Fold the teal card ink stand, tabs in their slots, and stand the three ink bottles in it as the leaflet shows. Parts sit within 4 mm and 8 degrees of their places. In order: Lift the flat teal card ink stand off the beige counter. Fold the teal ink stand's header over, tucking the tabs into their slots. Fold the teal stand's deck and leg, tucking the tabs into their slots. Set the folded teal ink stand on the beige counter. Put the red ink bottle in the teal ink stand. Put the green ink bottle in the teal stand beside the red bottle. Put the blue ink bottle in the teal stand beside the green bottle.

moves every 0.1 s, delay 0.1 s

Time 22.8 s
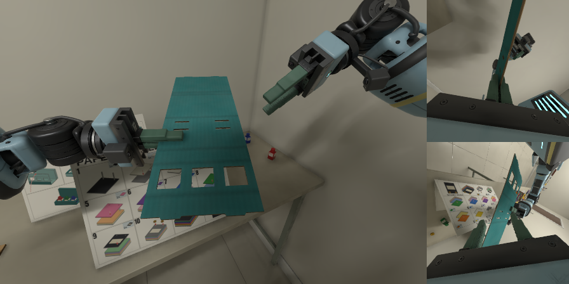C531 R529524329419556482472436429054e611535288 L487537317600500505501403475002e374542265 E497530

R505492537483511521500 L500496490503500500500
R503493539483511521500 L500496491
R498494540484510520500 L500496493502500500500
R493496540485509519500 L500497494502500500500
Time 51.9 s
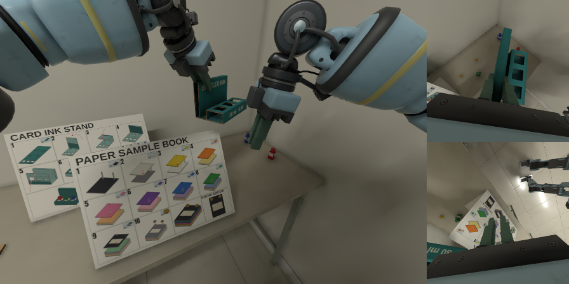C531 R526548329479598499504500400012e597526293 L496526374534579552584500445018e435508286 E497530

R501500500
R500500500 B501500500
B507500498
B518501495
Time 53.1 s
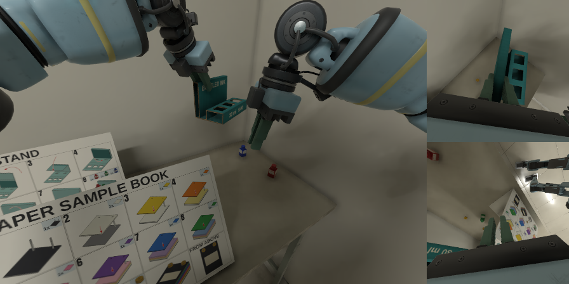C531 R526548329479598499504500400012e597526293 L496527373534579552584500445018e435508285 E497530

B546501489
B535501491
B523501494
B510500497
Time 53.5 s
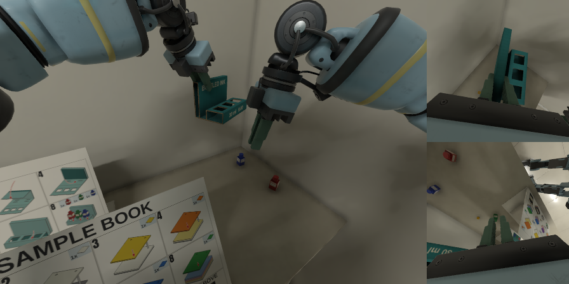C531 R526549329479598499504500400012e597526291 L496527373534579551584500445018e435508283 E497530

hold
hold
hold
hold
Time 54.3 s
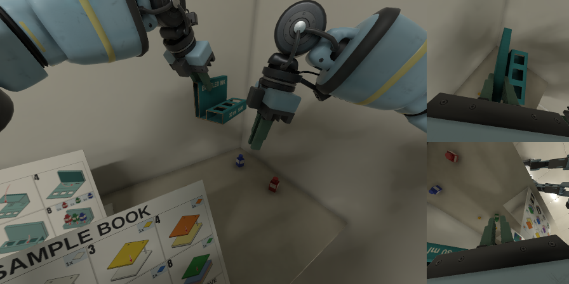C531 R526548329479598499504500400012e597526293 L496526374534579552584500445018e435508286 E497530

R516505517501489498500 L500521501
R525509527502483496500e501498499 L499534502
R532513535503478495500e500496499 L499541502
R538519540503474495500 L500549501
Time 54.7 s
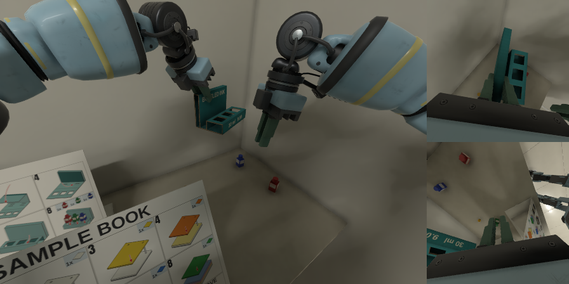C531 R534551337484599498523502403012e597527293 L496537374534579552584500445018e431510287 E497530

R541527543503472494500 L500554501
R540537543504472494500 L500557502
R537545540504474494500 L500556502
R532553534503478495500 L500556501
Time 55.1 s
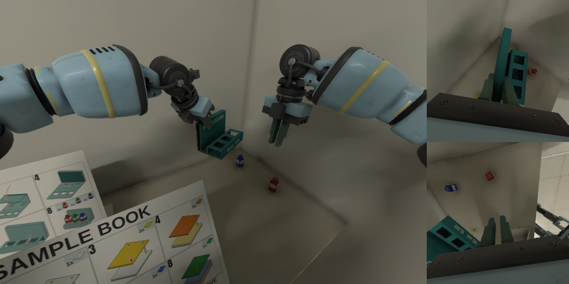C531 R551564355493600497559502420012e596531295 L496560374534578552584500445018e425518290 E497530

R526558528503482496500 L500555500
R519561521502487497500 L499553500e498518506
R513559514502491498500 L499549501
R507552508501494499500 L500543500
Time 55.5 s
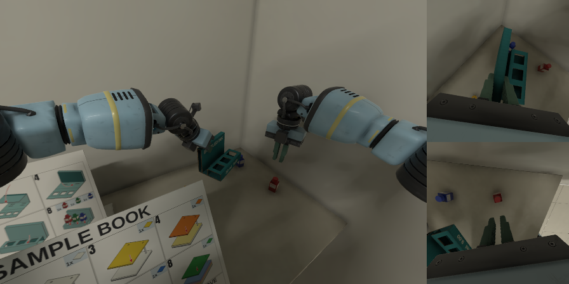C531 R562592366499600499578500437012e596545298 L496586374534578552584500445018e423529293 E497530

R504542504 L500538500
R502531502501499500500 L500531500
R501522501 L500526500
R500511500 L500518500
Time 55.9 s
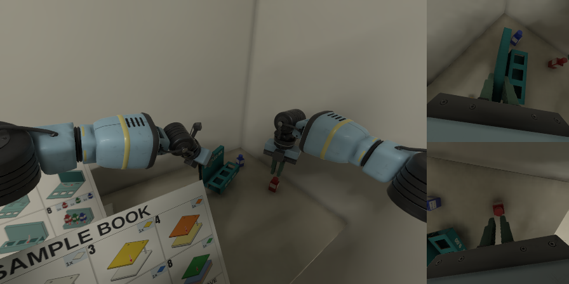C531 R563606367499600500580500440012e596552298 L496600374534579552583500445018e424536295 E497530

L500514500
L500507500
hold
hold
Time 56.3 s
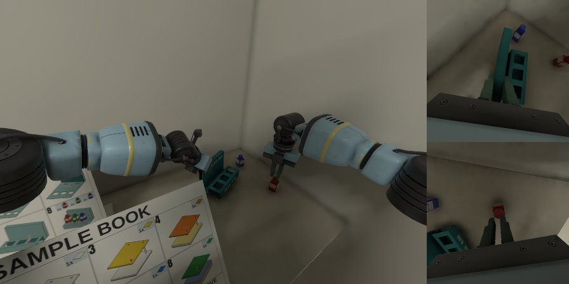C531 R563607367499600500580501439012e596552298 L496604374534579552584500445018e424538295 E497530

hold
R500500500500500500540 L500501500
L500503500
L500504500
L500505500
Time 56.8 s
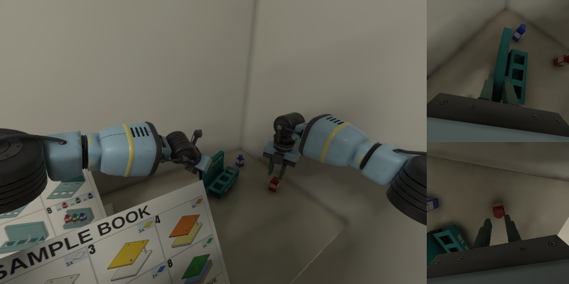C531 R563607367499600500580501439043e596552298 L496605374534579551583500445018e424538295 E497530

L500505500
L500505500
L500504501
L500504500
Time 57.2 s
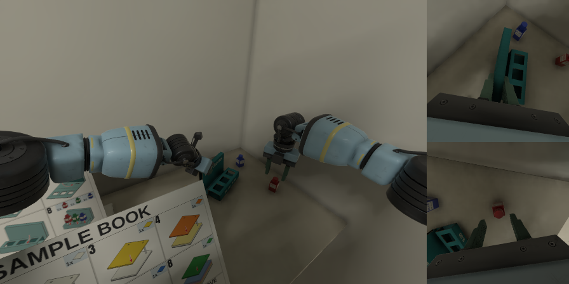C531 R563607367499600500580501439052e596552298 L496607374534579551584500445018e424539295 E497530

L500504500
L499505500
L500500500
hold
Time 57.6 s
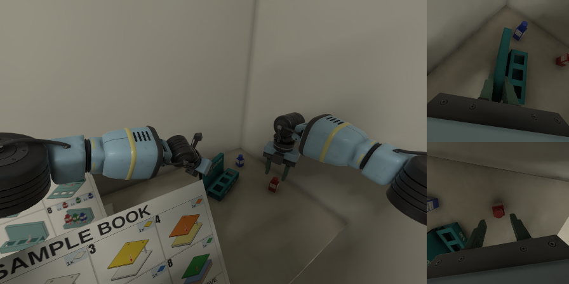C531 R563607367499600500580501439052e596552298 L496608375535578552583499445018e424540296 E497530

hold
hold
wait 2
R503506502500502500500
R506513503500505499500
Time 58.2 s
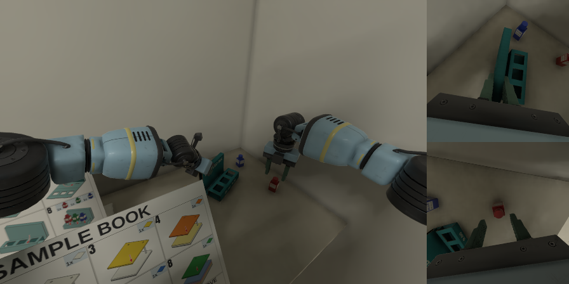C531 R563607367499600500580501439052e596552298 L496608374534578552584499445018e424540296 E497530

R505519503
R502519502500502500500
R501517501 L499500500
R500512500
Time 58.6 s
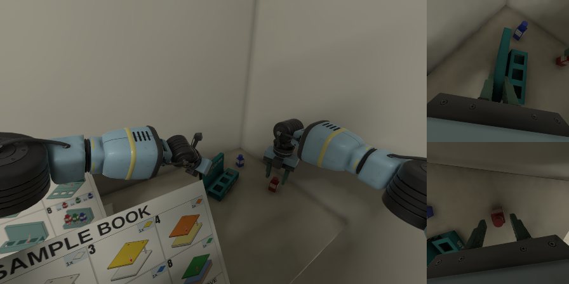C531 R565614368500600500577500436052e595555298 L496608374535578552583499445018e424540296 E497530

R500507500
R500502500
hold
hold
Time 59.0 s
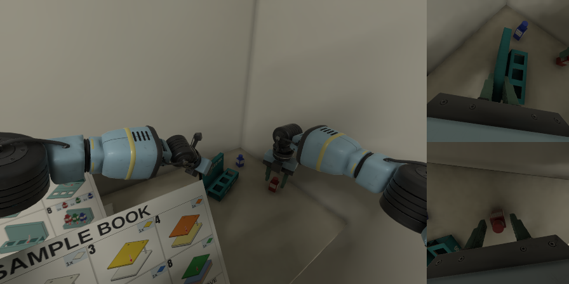C531 R565617368500600500576500435052e595557298 L496607374534578552583499445018e424540296 E497530

R500500500500500500474 L500500500500500500520
hold
hold
hold
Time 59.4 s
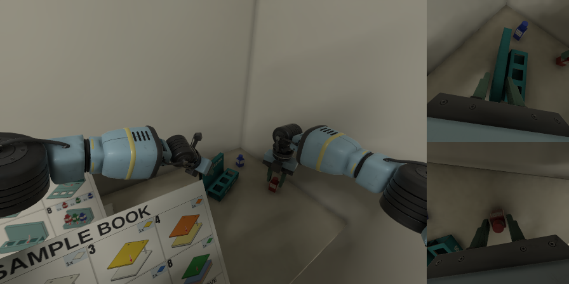C531 R565617368500600500576500435029e595557298 L496607374534578552583499445038e424540296 E497530

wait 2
R500494500500500500495 L498496497
R500485500 L495489492
R499472500 L491479486500500501500
R497462499 L487472479499502502500
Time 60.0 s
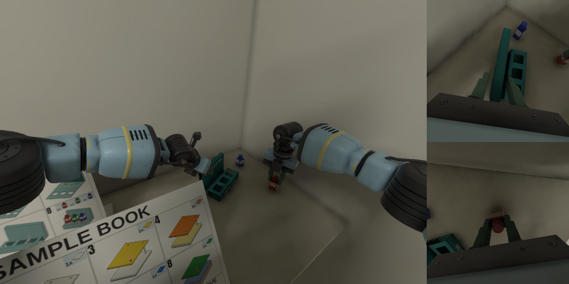C531 R565615368500600500576500435029e595555298 L495605373534578552583500445038e422538295 E497530

R487458498 L484468473498508503500
R470462496500498500500 L480468466496516507500
R454474495500497499500 L478469462494522510500
R445487494500497499500 L478470460493525511500
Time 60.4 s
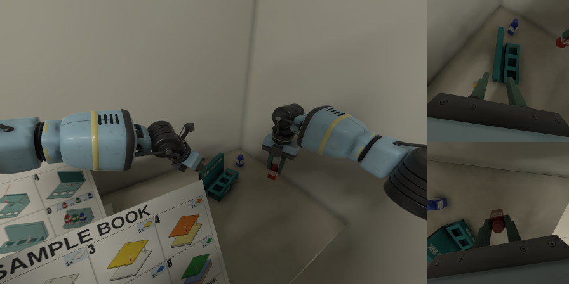C531 R556597368500600500577500437029e590547300 L487591360535583543574504433038e408527288 E497530

R441497494500497500500 L478471459493527512500
R440500494500496501500 L477470459493528513500e483486486
R442500493500496501500 L478471461493526512500e488484487
R443500493500497500500 L479473463493525511500
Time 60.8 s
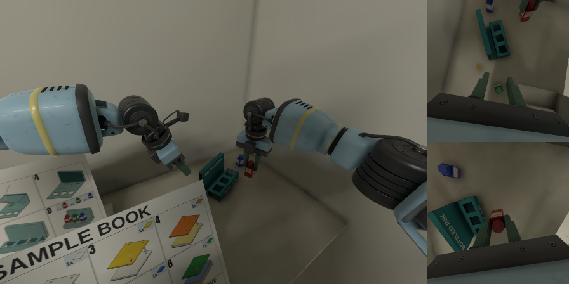C531 R531595365500600500581500441029e574546303 L477578343532592522542507409038e400521282 E497530

R449504495500497500500 L481476468493522510500
R456511496500497500500 L484480473494518508500
R468518497 L487485479496514507500
R480522498500499500500 L491489485497511505500
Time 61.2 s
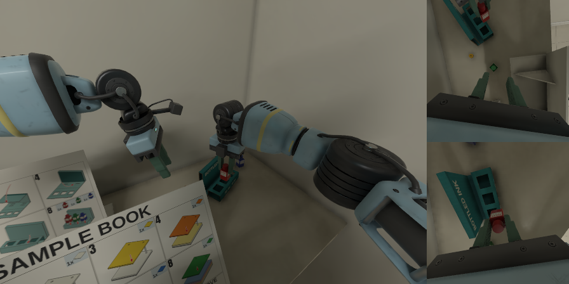C531 R512597363500600500583500444029e561547303 L471569331525597507516503401038e397518279 E497530

R490522499 L495493491498506503500
R496519499 L498497497
R499512500 L499499499499501500500
R500505500 L500500500
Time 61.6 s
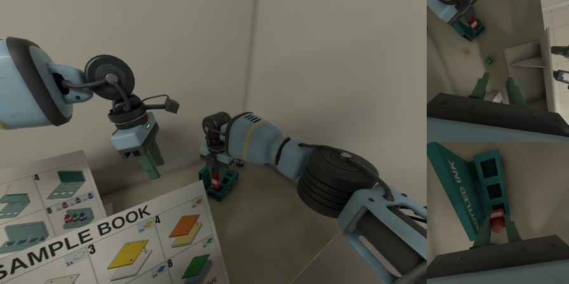C531 R506607362500600500583500445029e555552303 L468566327521598502505501400038e397517278 E497530

hold
hold
hold
R502500501
R504500502
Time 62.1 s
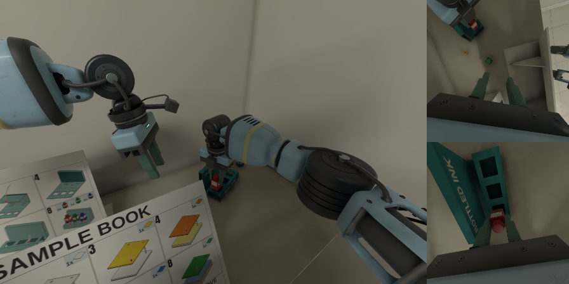C531 R506607362500600500583500445029e555552303 L468566327521598501505500400038e397517278 E497530

R505501502
R504501502
hold
R500501500
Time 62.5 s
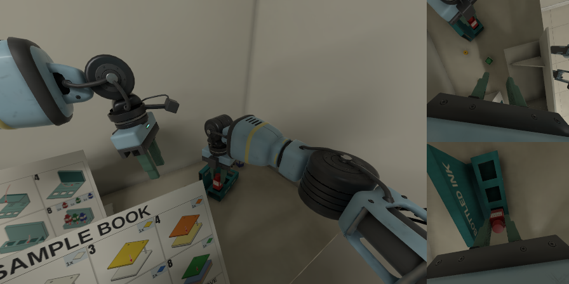C531 R508608363500600500583500445029e556552303 L468566327521598501505500400038e397517278 E497530

R499503499
R500505500
R500506500
R500506500
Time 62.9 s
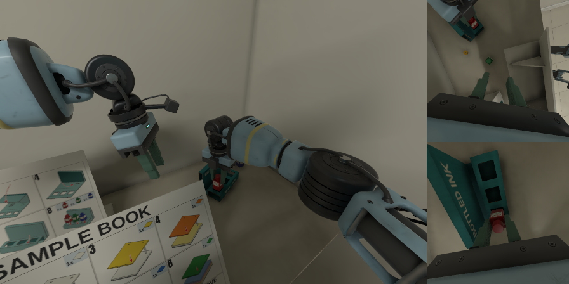C531 R508609363500600500583500445029e556553303 L468566327521598501505500400038e397517278 E497530

R500506500
R500506500
R500505500
R500505500
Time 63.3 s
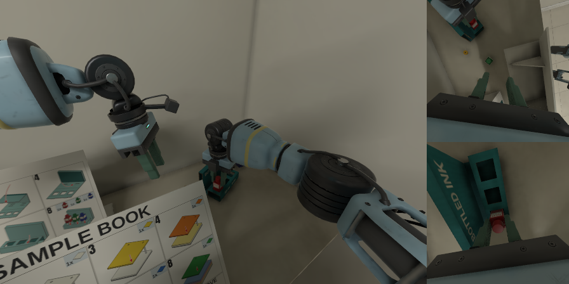C531 R508612363500600500583500445029e556554303 L468566327521598501505500400038e397517278 E497530

R500505500
R500506500
R500505500
R500506500
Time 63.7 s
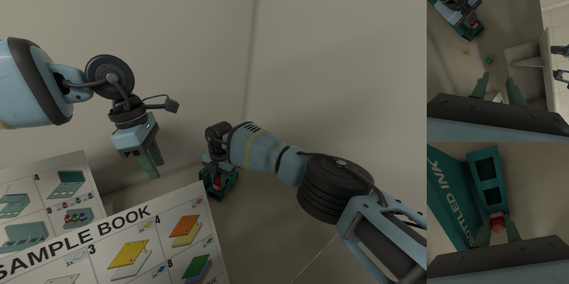C531 R508614363500600500583500445029e555556303 L468566327521598501505500400038e397517278 E497530

R500506500
R500506500
R500505500
R500504500
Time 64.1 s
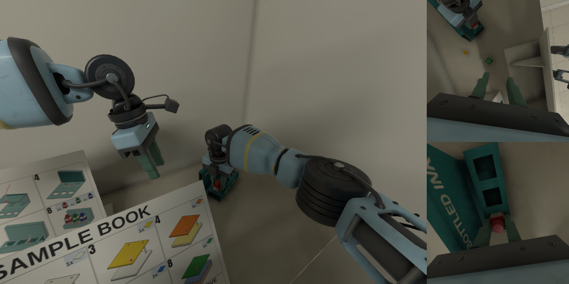C531 R508616363500600500583500445029e555557303 L468566327521598501505500400038e397517278 E497530

R500500500
hold
hold
hold
hold
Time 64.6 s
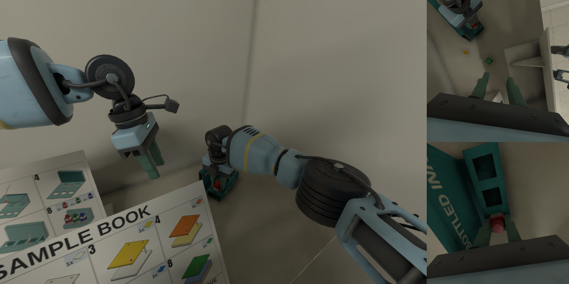C531 R508617363500600500583500445029e555557303 L468566327521598501505500400038e397517278 E497530

hold
R500500500500500500517
hold
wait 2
R500499500
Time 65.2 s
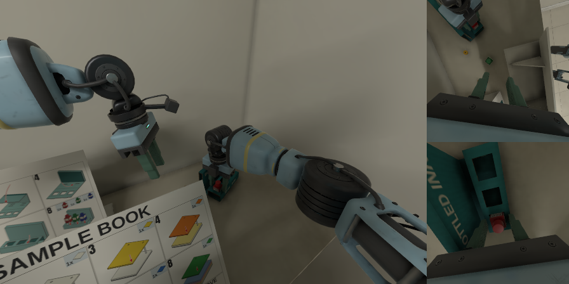C531 R508617363500600500583500445046e555557303 L468566327521598501505500400038e397517278 E497530

R500491500
R500479500
R501464500500501500500
R501452498500502500500
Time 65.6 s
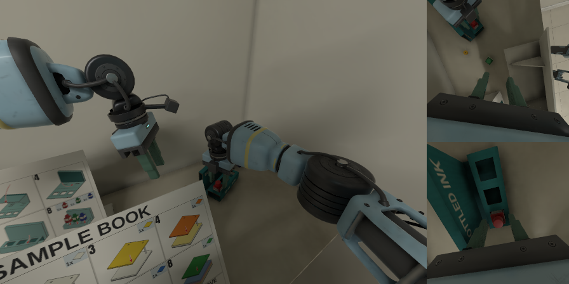C531 R508611363500600500583500445046e556555303 L468566327521598501505500400038e397517278 E497530

R504444491499507502500
R508440483498513503500
R514442474498520504500
R517448467497526505500
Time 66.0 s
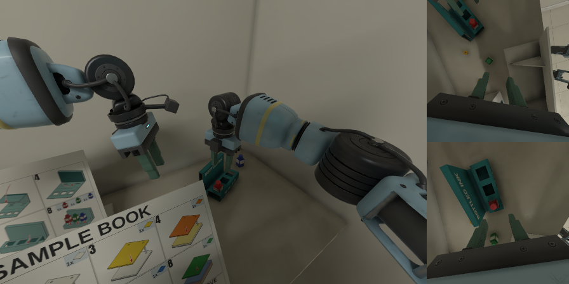C531 R511583357496600499572502430046e567541303 L468566327521598501505500400038e397517278 E497530

R519452464496529506500
R519454464495529506500
R518456465496528505500
R516459468496526505500
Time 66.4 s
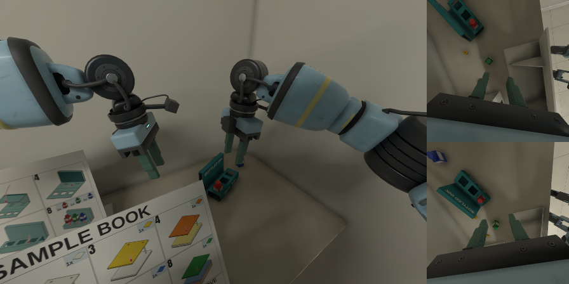C531 R519563341487599498537503407046e585534300 L468566327521598501505500400038e397517278 E497530

R514465472496522504500
R511471477497518504500
R508479484498514503500
R506485489498510502500
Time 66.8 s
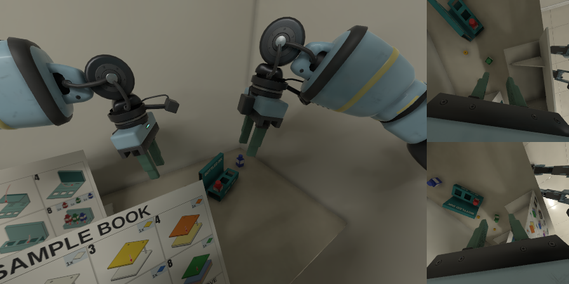C531 R523551332481598499512502401046e593530296 L468566327521598501505500400038e397517278 E497530

R503492494499506501500
hold
R500500499
R500500500
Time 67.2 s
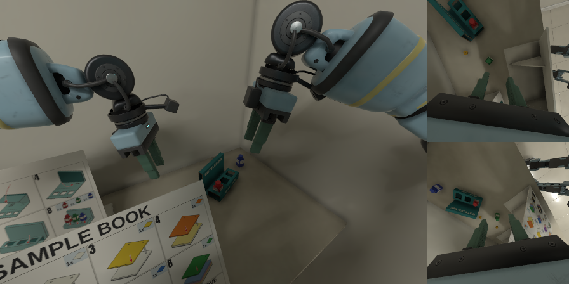C531 R524548330479598500504501400046e595528295 L468566327521598501505500400038e397517278 E497530

hold
B500499506
B501498518
B501496534
B502495548
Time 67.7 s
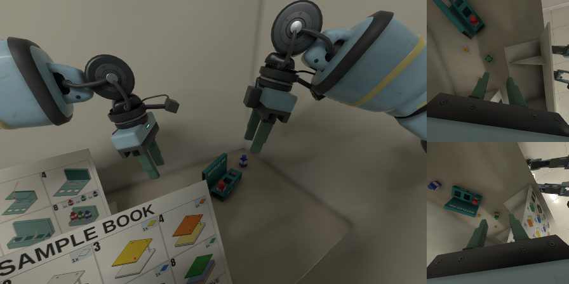C531 R524548330479598500504501400046e596528294 L468566327521598501505500400038e397517279 E497530

B502493559
B502492567
B503492571
B503492572
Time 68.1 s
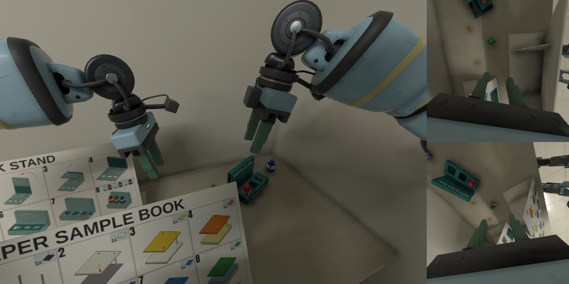C531 R524548330479598500504501400046e595528295 L468566327521598502505501400038e396517278 E497530

B503492569
B502493563
B502494554
B501496542
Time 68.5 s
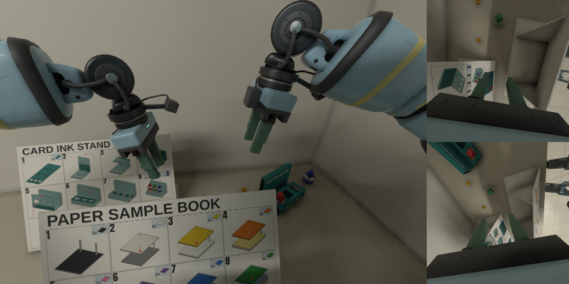C531 R524548330479598500504500400046e595528295 L468566327521598501505500400038e397517278 E497530

B501497527
B501499512
hold
hold
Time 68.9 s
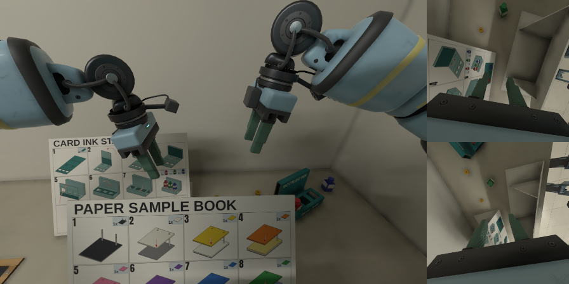C531 R524548330479598500504501400046e595528295 L468566327521598501505500400038e397517278 E497530

hold
hold
R501503501500495500506e500496499
R503506503500489499500e501495498
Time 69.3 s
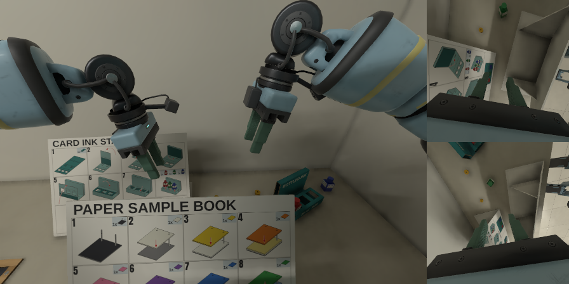C531 R524548330479598500505501400046e595528295 L468566327521598501505500400038e397517278 E497530

R504512506500482499500e500501500
R505521507500477499500
R506536508500474499500
R507549508501472499500
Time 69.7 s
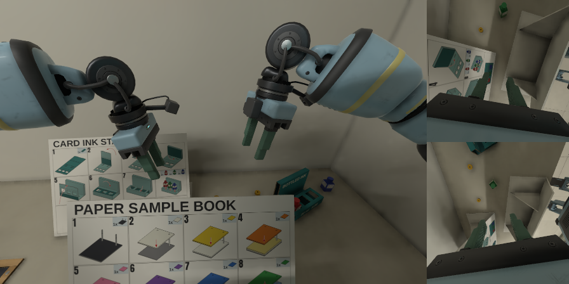C531 R526556332482598494533500406052e595529295 L468566327521598501505500400038e397517278 E497530

R507561507500476499500
R505566506500482499500
R503566504500488500500
R502561502501492500500
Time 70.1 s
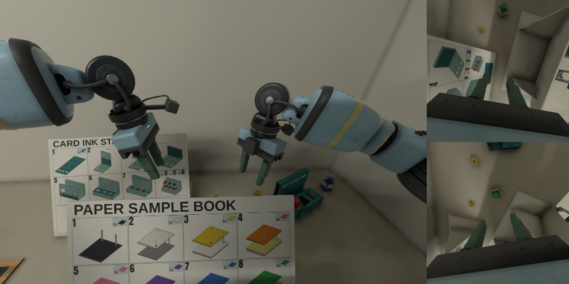C531 R529582335486598489561500421052e597543297 L468566327521598501505500400038e397517278 E497530

R501552501501495500500e504522499
R500542500
R500531500
R500522500500500500500
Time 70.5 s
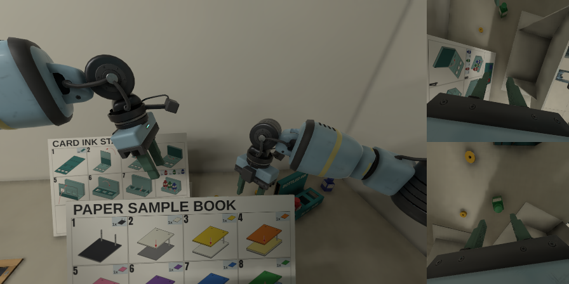C531 R529604335487598489566500425052e599555296 L468566327521598501505500400038e397517278 E497530

R500511501
hold
hold
hold
R502506500500503500500
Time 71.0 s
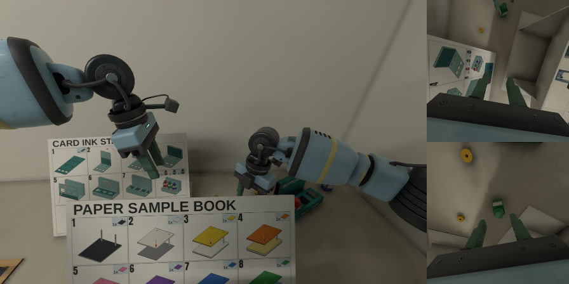C531 R529607336487599489566500425052e598556296 L468566327521598501505500400038e397517278 E497530

R503513499500505500500
R503518499500505500500
R502519500
R501516500
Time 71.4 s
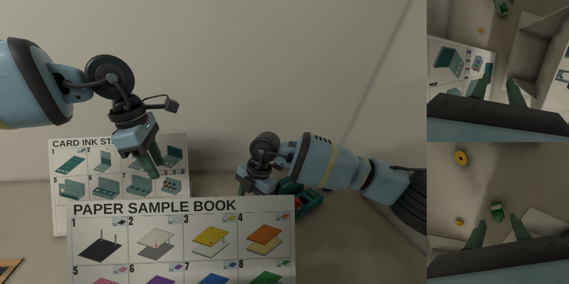C531 R530613335486599490562500421052e600560296 L468566327521598501505500400038e397517278 E497530

R500512500
R500506500
hold
hold
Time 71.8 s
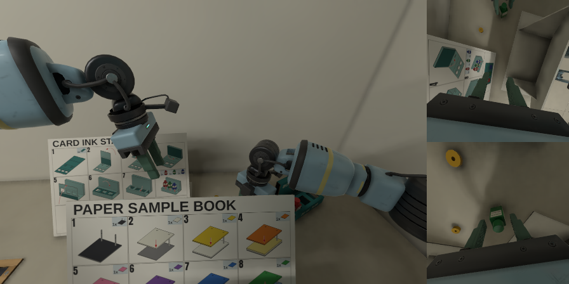C531 R530617335486599490562500421052e600561295 L468566327521598501505500400038e397517278 E497530

R499500500500500500474
hold
R500500500
hold
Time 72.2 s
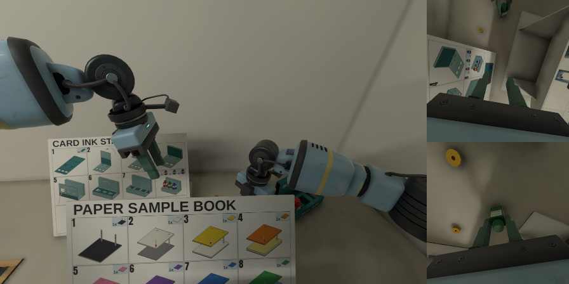C531 R530617335486599490562500421029e600561295 L468566327521598501505500400038e397517278 E497530

R500498500500500500494
R500490500
R500478500
R500465500
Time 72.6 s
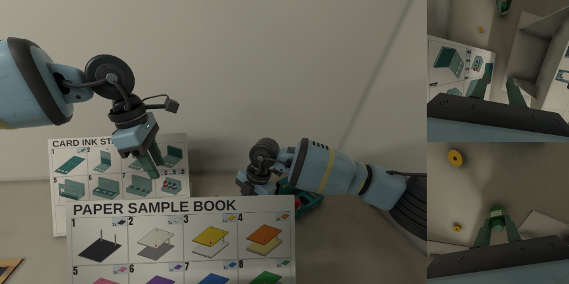C531 R530614335486599490562500421029e600560295 L468566327521598501505500400038e397517278 E497530

R501456500
R507449502500501500500
R516448504499502500500
R532459508499503500500e516478492
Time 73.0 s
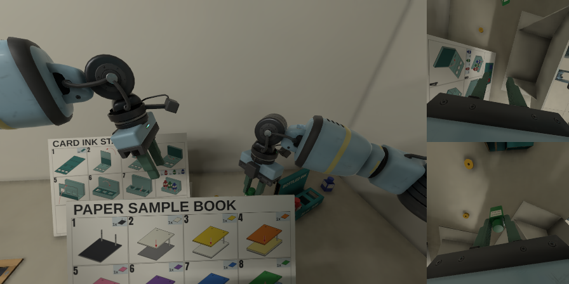C531 R532595336486599490561501421029e601552296 L468566327521598501505500400038e397517278 E497530

R547475511500504500500
R556489513500505500500
R559496514500505500500
R560500514500505500500
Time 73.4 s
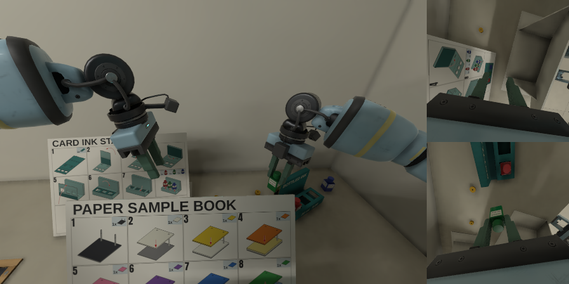C531 R556585341485598490555500417029e612546289 L468566327521598501505500400038e396517278 E497530

R559502513500505499500
R556507513500505499500
R550515512500504499500
R535527508500503500500e511507490
